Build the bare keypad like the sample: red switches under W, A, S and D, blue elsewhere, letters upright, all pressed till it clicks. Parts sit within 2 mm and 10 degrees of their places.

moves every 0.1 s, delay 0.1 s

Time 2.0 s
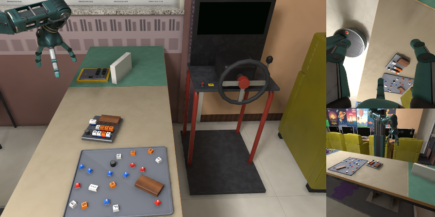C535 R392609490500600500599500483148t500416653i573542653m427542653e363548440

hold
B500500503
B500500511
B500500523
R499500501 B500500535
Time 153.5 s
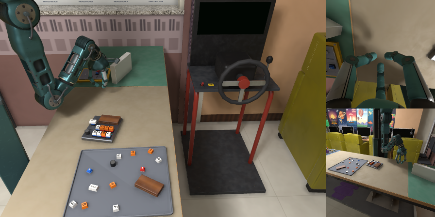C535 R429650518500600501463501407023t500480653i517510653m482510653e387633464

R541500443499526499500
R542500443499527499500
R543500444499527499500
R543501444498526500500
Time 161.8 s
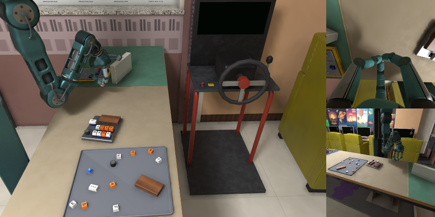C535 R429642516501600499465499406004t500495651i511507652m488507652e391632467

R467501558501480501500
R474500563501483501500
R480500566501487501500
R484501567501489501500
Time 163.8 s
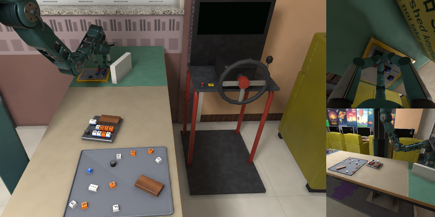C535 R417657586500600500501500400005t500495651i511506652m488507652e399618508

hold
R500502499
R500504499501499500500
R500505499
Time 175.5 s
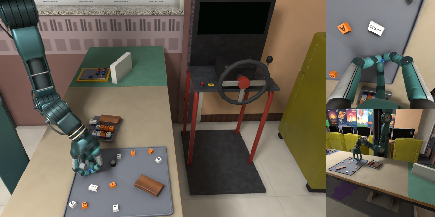C535 R441663395500600500406500533008t500493651i513508652m487507652e392632451

hold
R500498500
R500495500m505497498
R500491500m504498498
R500488501500499500500
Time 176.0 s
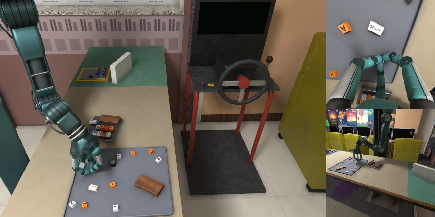C535 R441662395500600500406500533006t500494651i512507651m488507651e392632451

R504482507500497500500
R509477517500494500500
R515477533500489500500
R518481548500485500500
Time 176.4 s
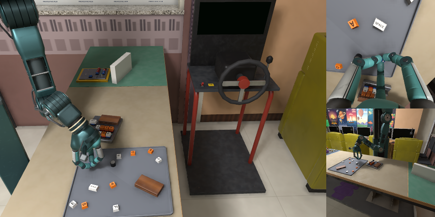C535 R443655398500600500404500529006t500495651i512507651m488507651e393632450

R517488560500482501500
R513494566501480501500
R507498569501478500500
R500500570501477500500
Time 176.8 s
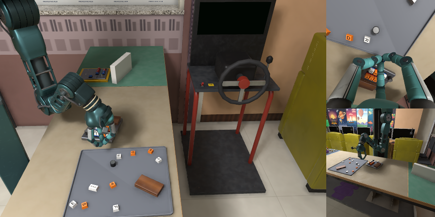C535 R450650420499600499400499506005t500495651i512507651m488507651e393632455

R492500569501477500500
R488500569501476500500
R490501569501473500500
R494501569502471500500
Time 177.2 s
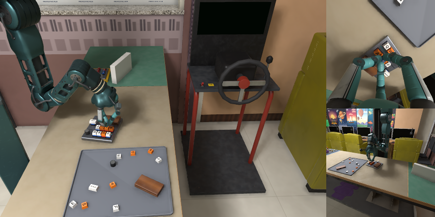C535 R448649448499600499404499473006t500495651i512507651m488507651e383633462

R494500569502469500500
R489500569502469500500
R481501568501470500500
R474501566501470500500
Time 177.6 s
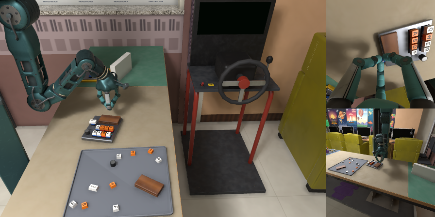C535 R445649476500600499423499436006t500495651i512507651m488507651e380633461

R467501561502471500500
R461500558502471501500
R454500553501472501500
R450500549501473501500
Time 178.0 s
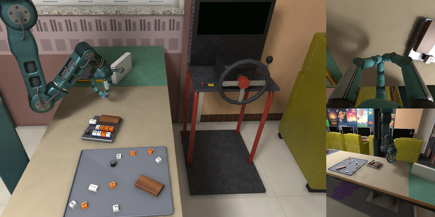C535 R433650502501600499455499411006t500495651i512507651m488507651e381633459

R453501551501475501500
R460501555501478501500
R469500562501482501500
R476500566502485501500
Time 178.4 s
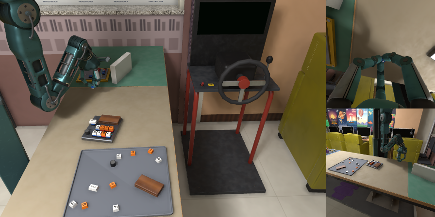C535 R415650522501600499489499401006t500495651i512507651m488507651e385633462

R483500569502489501500
R488501570501492501500
R495500570
R502500570
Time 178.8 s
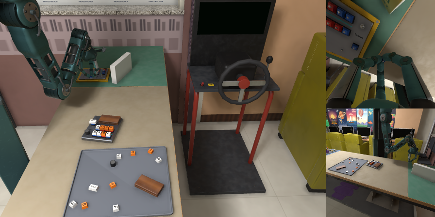C535 R408650550500600499506499400005t500495651i512507651m488507651e392630482

R510501569
R516503565501502500500
R517505553501503500500
R516507539502503500500
